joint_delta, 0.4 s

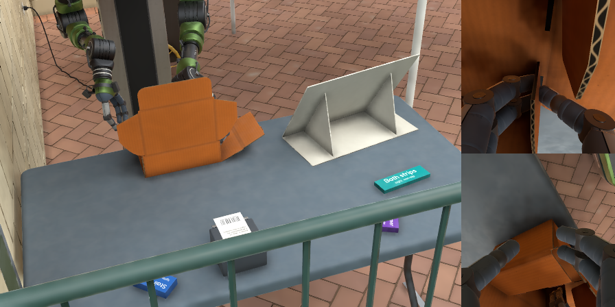R joints -11 -13 113 -22 -56 -130, 479 -156 859, 22 18 -96, -87 48 -11, 39, tips 0 -29 146, 12 27 146, -12 28 147. L joints -18 18 65 -40 -84 -62, 598 129 772, 26 -5 -96, 1 100 -5, 0, tips 0 6 143, 12 -8 146, -12 -6 145. Torso joints 675. Base. Camera 2211 -247 1876, -80 21 -57, 29 96 -5

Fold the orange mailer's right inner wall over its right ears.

R500500501500499500501t500499500i500500500m500500500 L500500501500499500500t500474484i500522488m500521489 B500500500
